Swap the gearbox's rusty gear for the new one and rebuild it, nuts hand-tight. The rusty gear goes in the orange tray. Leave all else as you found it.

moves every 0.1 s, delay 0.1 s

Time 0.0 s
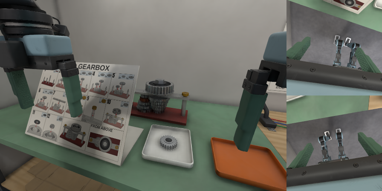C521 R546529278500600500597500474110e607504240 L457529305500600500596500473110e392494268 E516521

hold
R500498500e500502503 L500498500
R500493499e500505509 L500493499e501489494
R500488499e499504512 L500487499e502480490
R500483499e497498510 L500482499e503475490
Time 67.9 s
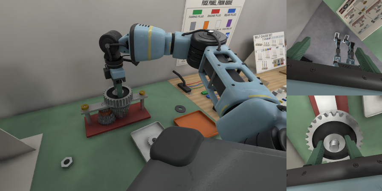C535 R472584370499600501541501409050e548530353 L399525222500600500559500581110e425482150 E446536

R500500500501500500490
R500500500501500500490
hold
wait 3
R500486500
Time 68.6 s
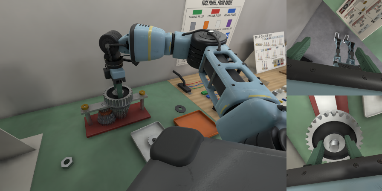C535 R472584370499600501541501409050e548530353 L399525222500600500559500581110e425482150 E446536

R500472500
R499463499500500500500e498484496
R499464497
R497471484
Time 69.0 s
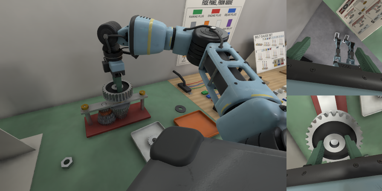C535 R472571370500600501541501409050e547525352 L399525221500600500559500581110e425482149 E446536

R495482470
R493494458
R492503454
R493515457e497500500
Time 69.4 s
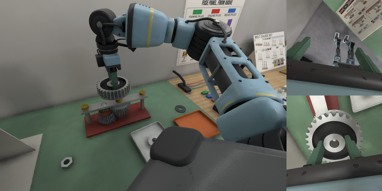C535 R470568356500600502541502409050e547523351 L399525221500600500559500581110e425482149 E446536

R494526462e496504501
R495535467e493508502
R495539470e490509502
R495540471e488510502
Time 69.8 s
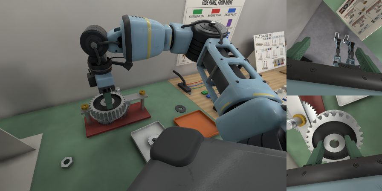C536 R468583338500600502541501409050e544526351 L399525221500600500559500581110e425482149 E446536

R496541471e487511502
R496541470e484510501
R496541471e481511501
R496541475e481514500
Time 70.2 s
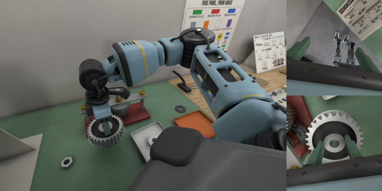C535 R466602326500600502541501409050e537531352 L399525221500600500559500581110e425482149 E446536

R497539479e482517500
R499528488e489512500
R500516497e495508500
R500505500e499502500
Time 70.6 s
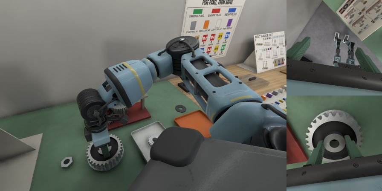C536 R465614320500600501541501409050e531536352 L399525221500600500559500581110e425482149 E446536

hold
R500499500
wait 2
R500500500
R500501500
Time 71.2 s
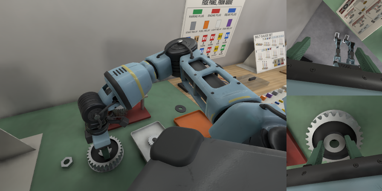C535 R465615320500600501541501409050e531536352 L399525221500600500559500581110e425482149 E446536

hold
hold
R500498500
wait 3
R500500500500500500511
hold
hold
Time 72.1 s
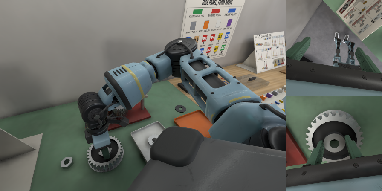C535 R465615320500600501541501409061e531537352 L399525221500600500559500581110e425482150 E446536

hold
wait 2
R500493500
R500485502500500500488
R502474511
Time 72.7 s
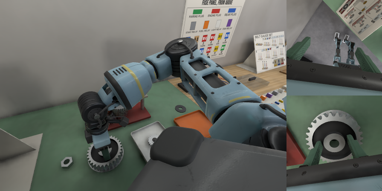C535 R465613320500600501541501409059e532535352 L399525221500600500559500581110e425482149 E446536

R504465521
R504462530
R505464535
R506465537e518489499
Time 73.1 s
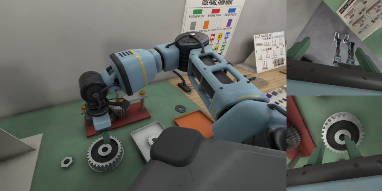C535 R466598331500600501541501409049e541531353 L399525221500600500559500581110e425482150 E446536

R506465536e515487498
R506465536
R506466537
R506469539
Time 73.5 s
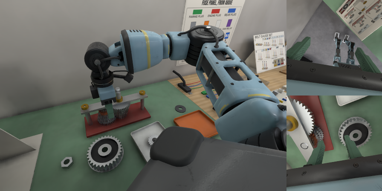C535 R469583347500600501541501409049e547527352 L399525221500600500559500581110e425482150 E446536

R506475541
R507484545
R507494544
R505499528
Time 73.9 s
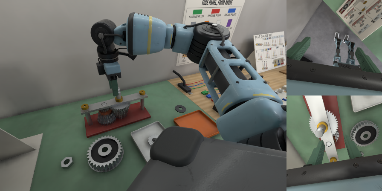C535 R472573368500600501541501409049e548526352 L399525221500600500559500581110e425482150 E446536

hold
hold
hold
hold
